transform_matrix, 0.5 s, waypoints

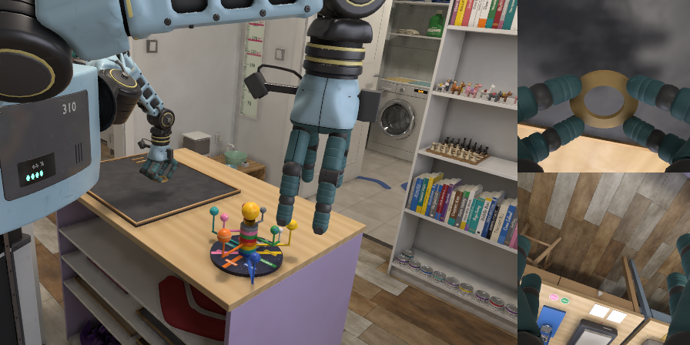R 563 -93 1217, 0 0 -100, 0 100 0, 112, tips 19 -66 131, 19 66 131, -19 66 131, -19 -66 131. L -38 638 849, 0 0 -100, 20 98 0, 29, tips 19 23 109, 19 -22 109, -19 -23 109, -19 23 109. Base. Camera 613 -534 1400, -24 91 -35, 95 29 9
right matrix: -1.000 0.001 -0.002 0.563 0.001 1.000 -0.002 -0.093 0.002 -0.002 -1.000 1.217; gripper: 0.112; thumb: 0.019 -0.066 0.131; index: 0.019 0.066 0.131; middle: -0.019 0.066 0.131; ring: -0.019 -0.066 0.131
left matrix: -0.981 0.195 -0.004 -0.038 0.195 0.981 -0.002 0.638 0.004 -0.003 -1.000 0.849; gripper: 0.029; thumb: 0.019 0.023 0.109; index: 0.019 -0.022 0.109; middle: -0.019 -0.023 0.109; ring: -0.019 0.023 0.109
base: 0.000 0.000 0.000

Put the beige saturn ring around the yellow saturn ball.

right matrix: -1.000 0.001 -0.002 0.563 0.001 1.000 -0.002 -0.094 0.002 -0.002 -1.000 1.217
left matrix: -0.997 -0.075 -0.006 0.129 -0.075 0.997 -0.002 0.578 0.006 -0.002 -1.000 0.888; gripper: 0.014; thumb: 0.019 0.020 0.107; index: 0.019 -0.019 0.107; middle: -0.019 -0.018 0.107; ring: -0.019 0.020 0.107
